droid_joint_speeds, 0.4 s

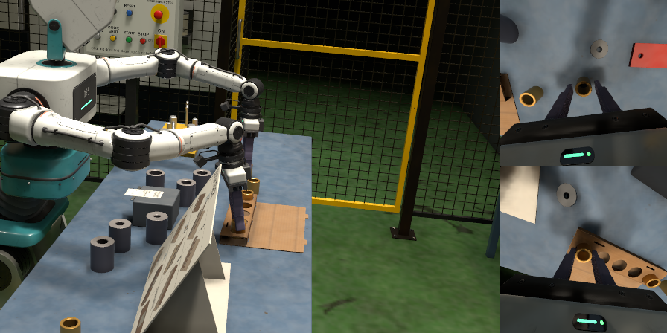R joints 88 20 -90 74 -98 80 -142, 584 -85 54, 17 5 -98, -28 96 0, 39. L joints 95 46 -106 63 99 -81 25, 570 393 43, 0 0 -100, -17 99 0, 54. Torso joints 365. Base. Camera 672 -1756 825, -4 94 -34, 99 7 8

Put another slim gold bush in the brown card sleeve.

[-0.03, 0.00, -0.02, -0.01, -0.02, -0.03, 0.00, 0.78, -0.01, 0.00, 0.00, -0.01, 0.00, 0.01, 0.00, 0.58, 0.000, 0.000, 0.000, 0.000]
